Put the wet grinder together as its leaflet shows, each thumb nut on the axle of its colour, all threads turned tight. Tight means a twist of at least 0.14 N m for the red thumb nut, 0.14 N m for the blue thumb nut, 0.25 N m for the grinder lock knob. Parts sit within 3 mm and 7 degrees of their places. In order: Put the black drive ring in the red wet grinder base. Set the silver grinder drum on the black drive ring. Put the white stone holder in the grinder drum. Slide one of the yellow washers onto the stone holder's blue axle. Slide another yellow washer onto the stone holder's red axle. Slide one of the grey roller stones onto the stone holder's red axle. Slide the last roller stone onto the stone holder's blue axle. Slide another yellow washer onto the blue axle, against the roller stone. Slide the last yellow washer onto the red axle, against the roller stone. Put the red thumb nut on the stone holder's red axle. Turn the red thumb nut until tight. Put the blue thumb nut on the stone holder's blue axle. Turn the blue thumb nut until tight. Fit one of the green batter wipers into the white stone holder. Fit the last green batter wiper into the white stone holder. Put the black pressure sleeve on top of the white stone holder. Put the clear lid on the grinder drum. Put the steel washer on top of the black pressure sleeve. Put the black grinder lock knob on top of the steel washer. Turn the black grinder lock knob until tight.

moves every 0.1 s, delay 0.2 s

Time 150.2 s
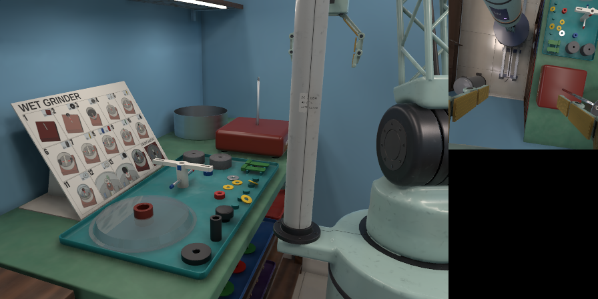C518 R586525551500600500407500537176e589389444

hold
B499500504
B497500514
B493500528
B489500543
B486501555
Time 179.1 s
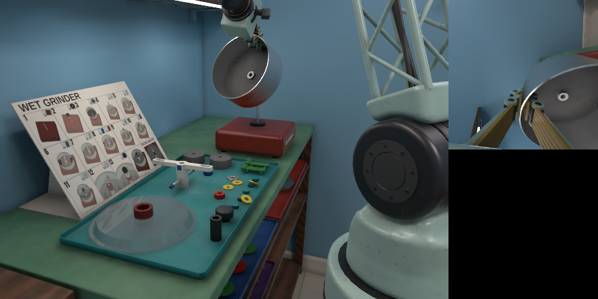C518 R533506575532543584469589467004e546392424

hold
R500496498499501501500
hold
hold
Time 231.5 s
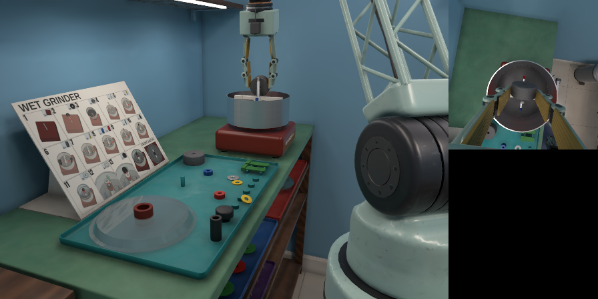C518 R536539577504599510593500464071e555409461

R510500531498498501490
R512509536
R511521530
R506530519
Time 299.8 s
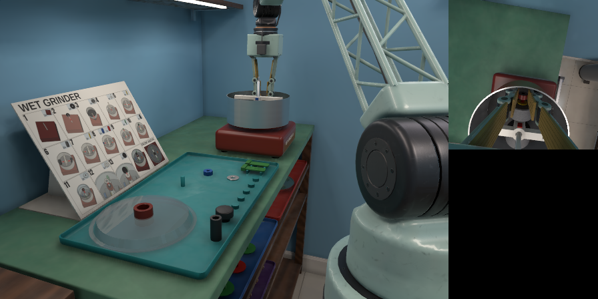C518 R542559594500600500593500464027e557431485

R498500495
R498500495
R498500494
R498501494
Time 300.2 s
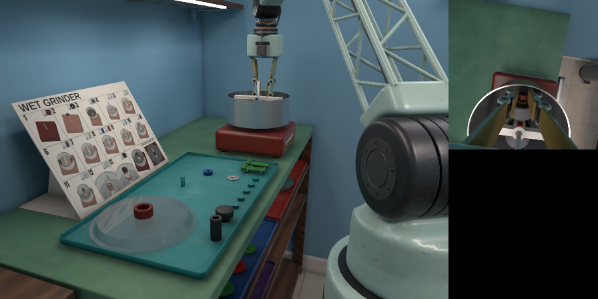C518 R542559593500600500593500464027e557430484

hold
R499501498499500500500
R499501499
hold
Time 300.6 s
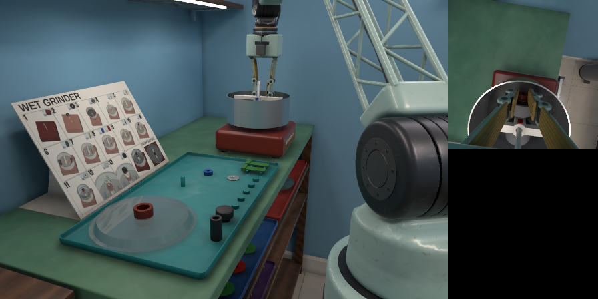C518 R541559591500600500593500464027e556429483

R499501499500500499500
R498501499498500495500
R497501499496500489500
R495501500494500483500
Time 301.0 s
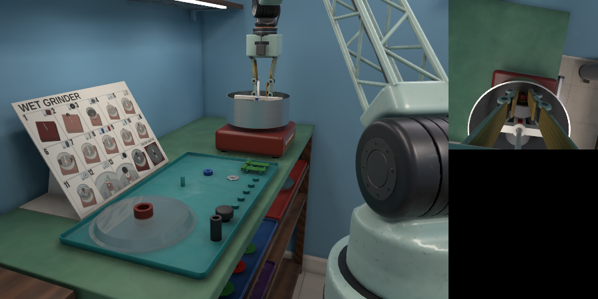C518 R541559591500600500593500464027e556429483

R495501500493500480500
R496501500494500482500
R497501500496500486500
R499501499498500492500
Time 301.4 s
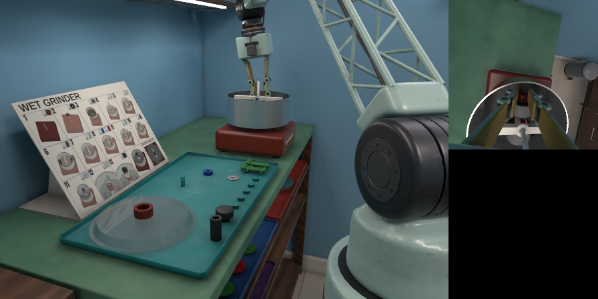C518 R540559592518598492592480465027e547437489

R499500499
hold
hold
hold
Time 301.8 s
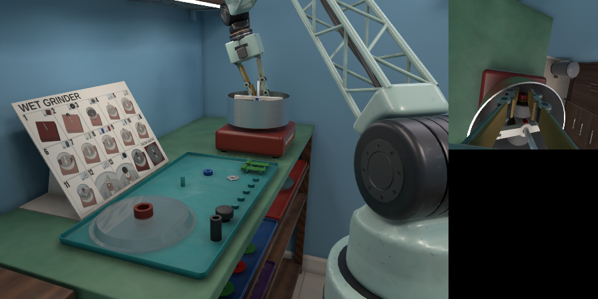C518 R539559592531594488588467466027e541443493

R500500499500500500510
R500500499500500500507
hold
hold
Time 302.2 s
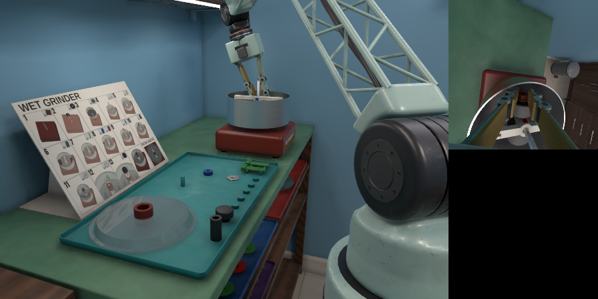C518 R539559592531595488588467466027e541443492

hold
hold
hold
hold
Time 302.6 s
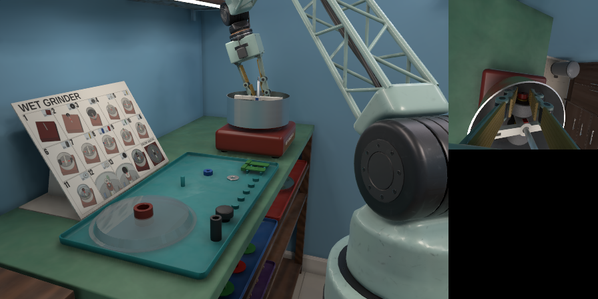C518 R539559591531594488588467466034e541443492

R498492502
R496485504500500500466
R501485502
R507493499
R507498498
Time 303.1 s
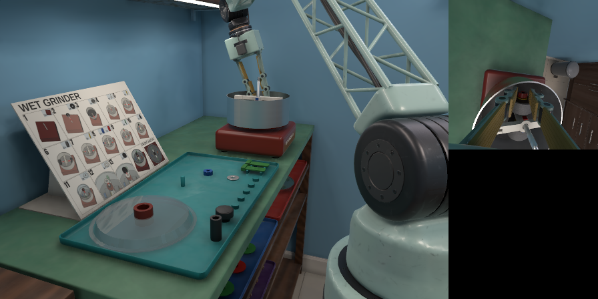C518 R538555592530595488588467466034e541443492

R502500499
R500504500
R501508500
R497509501
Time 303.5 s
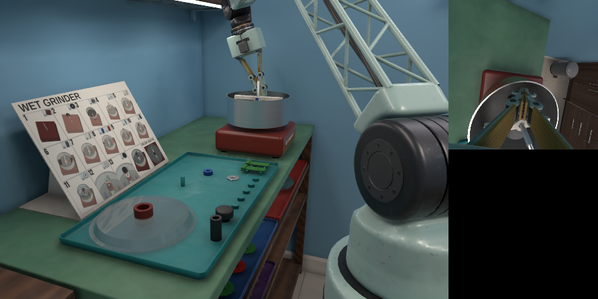C518 R540554592530595488588467466000e542441492

R492507502
R489508504
R489507504
R492503503
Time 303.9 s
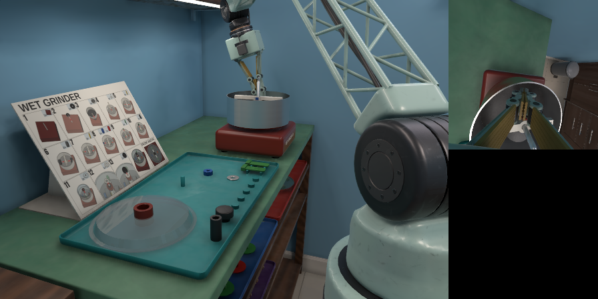C518 R539556593530595488588467466000e541443492

R497497501
R508492497
R517492494
R515498495
